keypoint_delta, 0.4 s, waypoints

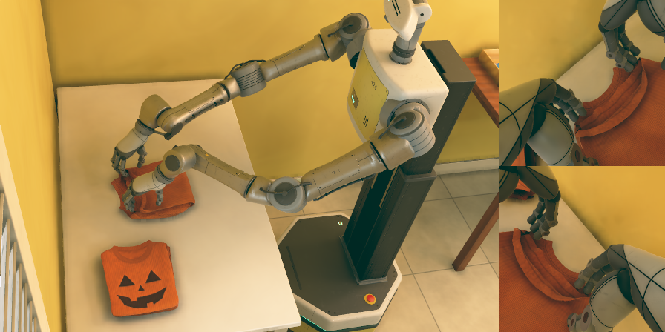R -209 1530 1388, 4 100 2, -80 4 -60, 39, tips 14 22 134, 25 77 135, 6 78 136, -11 79 132. L -150 1533 1251, 5 100 1, 99 -5 13, 65, tips 12 -10 134, 25 -90 135, 7 -91 135, -11 -92 131. Base. Camera 2365, 9 72 68, 99 -12 0

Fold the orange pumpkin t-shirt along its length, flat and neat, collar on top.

R503495504478503485499496501t501508500i500494500m500493500r500492500 L505497497453504494516495502t503484500i500518500m500518500r500518500 B500500500
